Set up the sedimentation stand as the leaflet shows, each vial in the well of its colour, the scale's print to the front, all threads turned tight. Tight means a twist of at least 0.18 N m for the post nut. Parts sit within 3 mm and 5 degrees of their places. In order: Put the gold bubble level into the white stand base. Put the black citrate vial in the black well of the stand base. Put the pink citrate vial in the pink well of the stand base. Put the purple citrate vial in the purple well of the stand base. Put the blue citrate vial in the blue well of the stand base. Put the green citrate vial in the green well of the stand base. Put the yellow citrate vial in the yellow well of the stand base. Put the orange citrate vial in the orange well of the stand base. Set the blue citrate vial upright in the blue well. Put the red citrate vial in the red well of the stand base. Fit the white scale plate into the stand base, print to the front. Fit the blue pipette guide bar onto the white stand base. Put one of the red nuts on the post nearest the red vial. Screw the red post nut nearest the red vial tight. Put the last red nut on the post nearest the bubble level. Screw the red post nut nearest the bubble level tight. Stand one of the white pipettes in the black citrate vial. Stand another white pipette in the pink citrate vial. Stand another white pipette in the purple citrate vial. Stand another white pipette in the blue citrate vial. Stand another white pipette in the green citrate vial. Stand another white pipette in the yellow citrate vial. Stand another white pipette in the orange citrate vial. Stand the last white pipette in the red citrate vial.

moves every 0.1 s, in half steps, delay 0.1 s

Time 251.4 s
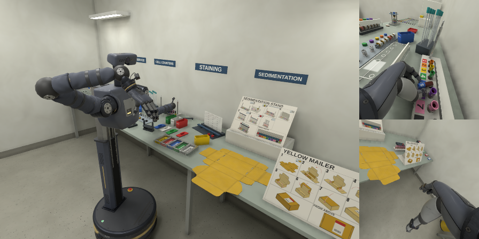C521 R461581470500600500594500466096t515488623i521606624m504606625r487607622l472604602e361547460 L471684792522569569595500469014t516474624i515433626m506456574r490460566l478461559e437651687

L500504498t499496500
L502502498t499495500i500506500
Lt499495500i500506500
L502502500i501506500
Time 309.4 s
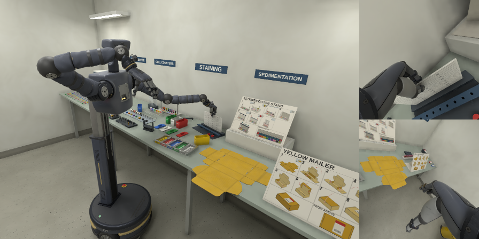C521 R458561492500600500597500474096t515488623i521606624m504606625r487607622l472604602e359527473 L582656687510599506416512446000t515462624i520449625m504448625r487449623l472448610e476613669

Lt502479492
L500496502m501504498l501502499
L500482502
L500466500
L500452500
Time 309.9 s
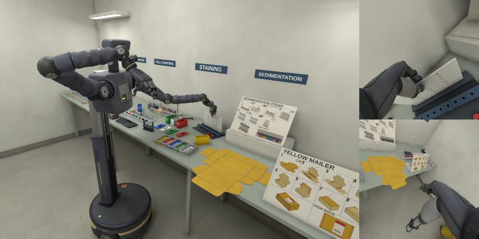C521 R458561492500600500597500474096t515488623i521606624m504606625r487607622l472604602e359527473 L582653687510599506416512446000t515462624i520449625m504448625r487449623l472448609e476613669

L494442504
R498500498 L482436522
L468436543502498500500t501481492i500513495r500502499
L455440566
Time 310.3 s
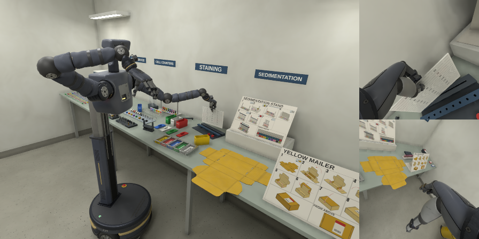C521 R458561492500600500597500474096t515488623i521606624m504606625r487607622l472604602e359527473 L578640691510599507417513446000t516461624i521446626m504448624r488451622l473450609e474613674

L448446577500498502500
L443454581500498504500
L441460581500498504500e465500563
L441466583502498502500
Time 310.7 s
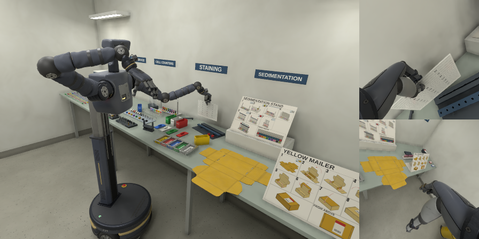C521 R458561492500600500597500474096t515488623i521606624m504606625r487607622l472604602e359528473 L567630708509599508418511445000t517461624i522447626m504448625r487451622l473450609e467614687

L441470585502496502500
L439476585500496504500
L439480585502498504500
L437482586502498504500t499481493
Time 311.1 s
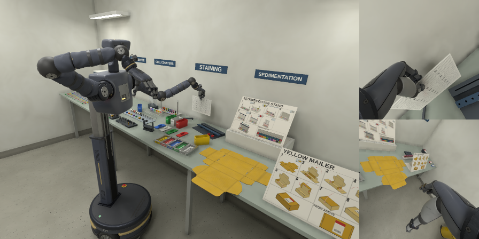C521 R458561492500600500597500474096t515488623i521606624m504606625r487607622l472604602e359528473 L553625727507599509419511443000t517461624i522447626m504448625r487451622l473450609e458614698

L437486586502496504500
L437488586
L435492584502498504500
L435494584502498504500
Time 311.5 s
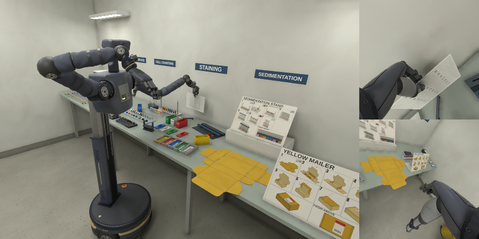C521 R458561492500600500597500474096t515488623i521606624m504606625r487607622l472604602e359528473 L540622745504599511419510442000t516461625i522447626m504448625r487451622l473450609e448613708

L433498584502496504500
L433500584502496504500
L433504582
L431506582502498504500t499481492r501504498
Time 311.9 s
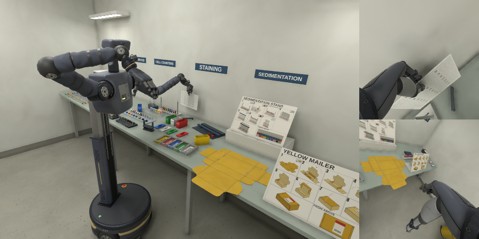C521 R458561492500600500597500474096t515488623i521606624m504606625r487607622l472604602e359528473 L525623763502599512420509440000t516461625i522447626m504448625r487451622l473450609e439612713

L431508580502496504500
L430510578
L428512578502498504500
L426516577502498504500
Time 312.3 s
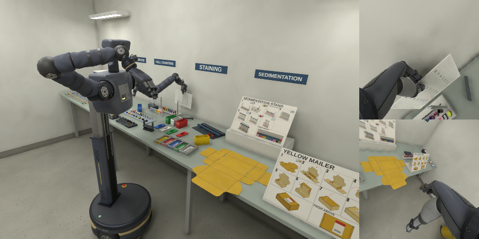C521 R458561492500600500597500474096t515488623i521606624m504606625r487607622l472604602e359528473 L510625781500599513421508439000t516461624i522447626m504448624r488451622l473450609e433611717

L426518575502496502500
L424524571502496502500
L424526569502498504500
L423530565
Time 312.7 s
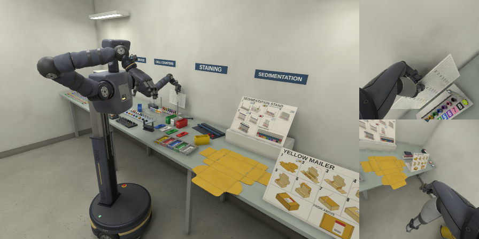C521 R458561492500600500597500474096t515488623i521606624m504606625r487607622l472604602e359528473 L493630797498599513422507437000t516461624i522447626m504448624r488451622l473450609e427611719

L425532561
L436534548
L453532532
L475528514
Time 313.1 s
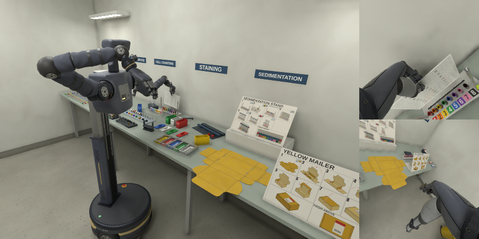C521 R458561492500600500597500474096t515488623i521606624m504606625r487607622l472604602e359528473 L480638807498599514422507437000t516461624i522447626m504448624r488451622l473450609e423610720

L492524503
L500520498
L500518498
L500510500
